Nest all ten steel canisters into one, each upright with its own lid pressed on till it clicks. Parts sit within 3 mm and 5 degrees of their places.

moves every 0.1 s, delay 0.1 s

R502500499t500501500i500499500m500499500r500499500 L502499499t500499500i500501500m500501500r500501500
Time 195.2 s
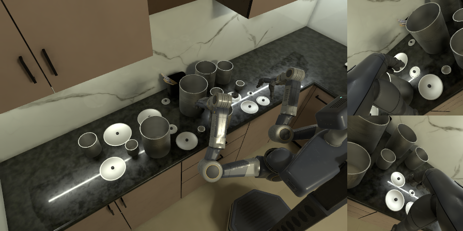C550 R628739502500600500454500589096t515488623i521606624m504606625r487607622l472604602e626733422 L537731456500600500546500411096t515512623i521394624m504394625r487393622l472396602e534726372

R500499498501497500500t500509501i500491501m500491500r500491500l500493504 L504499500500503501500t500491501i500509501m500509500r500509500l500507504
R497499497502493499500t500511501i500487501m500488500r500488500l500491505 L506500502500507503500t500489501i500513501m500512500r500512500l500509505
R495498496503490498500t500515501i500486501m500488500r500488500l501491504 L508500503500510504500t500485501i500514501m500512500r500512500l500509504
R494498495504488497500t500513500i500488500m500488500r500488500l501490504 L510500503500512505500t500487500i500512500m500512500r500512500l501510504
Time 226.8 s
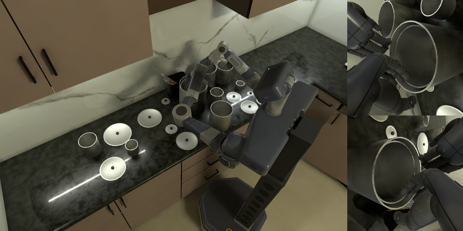C550 R541754566478583550432524431035t515522625i521572625m504572625r488572622l473574609e623749536 L518754535445583506454476414034t515478625i521428626m504428625r487428622l473426609e505717440

hold
hold
hold
R500500499
hold
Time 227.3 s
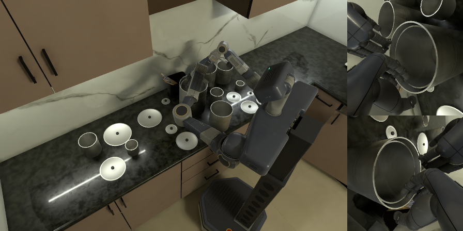C550 R541754566477583550432523431035t515522625i521572625m504572625r488572622l473574609e623749536 L518754536445583506454476414034t515478625i521428626m504428625r487428622l473426609e506717440

hold
hold
B499496498
B498486490
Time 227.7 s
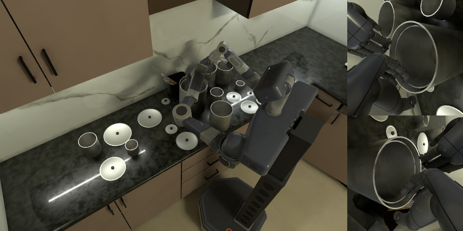C550 R541754567478583550432524431035t515522625i521572625m504572625r488572622l473574609e623749536 L518754536445583506454476414034t515478625i521428626m504428625r487428622l473426609e506717440

R502499499 B495473481
B493462473
B491454469
B491453468
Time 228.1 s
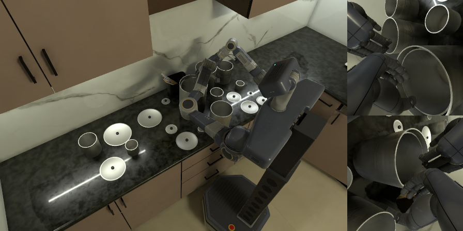C550 R561754578481583552428524435035t515522625i521572625m504572625r488572622l473574609e638749542 L536754549446584510448477418035t515478625i521428626m504428625r487428622l473426609e516717452

B492458471
B494468477
B496481486
B498492494
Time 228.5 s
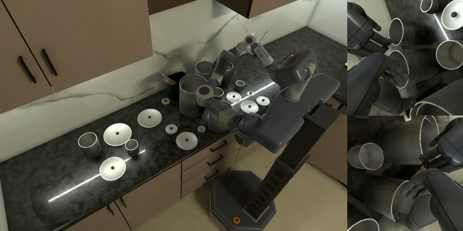C550 R590754594485584553422523441035t515522625i521572625m504572625r488572622l473574609e664749551 L563754566446583514442476422035t515478625i521428626m504428625r487428622l473426609e534717471

B500490492
B500478484
B499464475
B498455469
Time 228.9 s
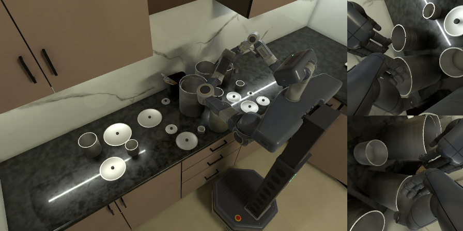C550 R597753597488583554421525444035t515522625i521572625m504572625r488572622l473574609e673749553 L569754571448584517439477424035t515478625i521428626m504428625r487428622l473426609e540717478

B498452467
B499455469
B499463474
B499474481
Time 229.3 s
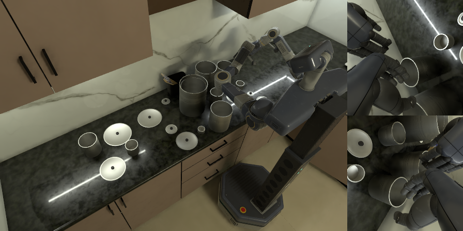C550 R634755615492584554415523452035t515522625i521572625m504572625r488572622l473574609e700749561 L604754591448583521432476431035t515478625i521428626m504428625r487428622l473426609e561717500

B499487491
L497499496
hold
hold
